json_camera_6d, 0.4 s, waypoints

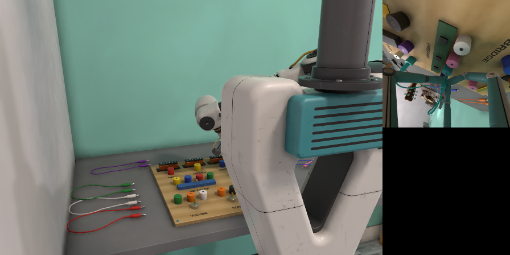R 237 139 1112, 64 69 35, -17 -31 93, 5, tips 0 -11 164, 3 7 166, -6 7 166. Base. Camera 516, -1 -95 -31
{"arm": {"position": [0.237, 0.139, 1.112], "rotation": [-0.749, 0.657, 0.081, -0.171, -0.311, 0.935], "gripper": 0.005, "thumb": [0.000, -0.011, 0.164], "index": [0.003, 0.007, 0.166], "middle": [-0.006, 0.007, 0.166]}, "base": [0.000, 0.000, 0.000]}

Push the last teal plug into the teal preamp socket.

{"arm": {"position": [0.238, 0.146, 1.113], "rotation": [-0.751, 0.656, 0.080, -0.172, -0.310, 0.935], "gripper": 0.003, "thumb": [0.000, 0.002, 0.158], "index": [-0.009, -0.005, 0.155], "middle": [0.009, -0.005, 0.155]}, "base": [0.000, 0.000, 0.000]}
